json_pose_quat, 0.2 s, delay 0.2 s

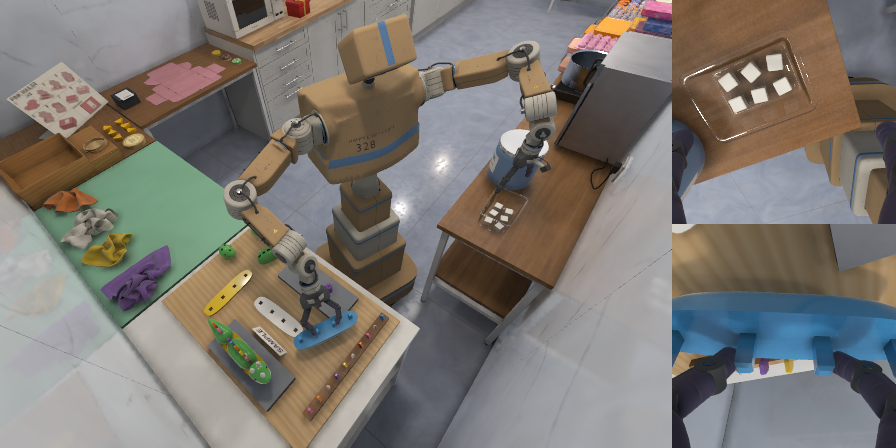R 496 -471 914, 49 -5 -87, 8 100 -1, 61, tips 0 -39 146, 0 39 146. L 430 358 1042, 0 0 -100, 0 -100 0, 126, tips 0 75 146, 0 -74 147. Base. Camera 871 -569 1915, -56 26 -79, 49 87 -7
{"right": {"position": [0.496, -0.471, 0.914], "rotation": [0.256, 0.037, 0.966, -0.014], "gripper": 0.061, "thumb": [0.000, -0.039, 0.146], "index": [0.000, 0.039, 0.146]}, "left": {"position": [0.430, 0.358, 1.042], "rotation": [0.000, 1.000, 0.000, -0.001], "gripper": 0.126, "thumb": [0.000, 0.075, 0.146], "index": [0.000, -0.074, 0.147]}, "base": [0.000, 0.000, 0.000]}

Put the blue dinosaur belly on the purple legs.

{"right": {"position": [0.420, -0.446, 0.929], "rotation": [0.239, 0.311, 0.916, -0.084], "gripper": 0.046, "thumb": [0.000, -0.009, 0.138], "index": [0.000, -0.003, 0.132]}, "left": {"position": [0.431, 0.358, 1.042], "rotation": [0.001, 1.000, 0.000, -0.001]}}
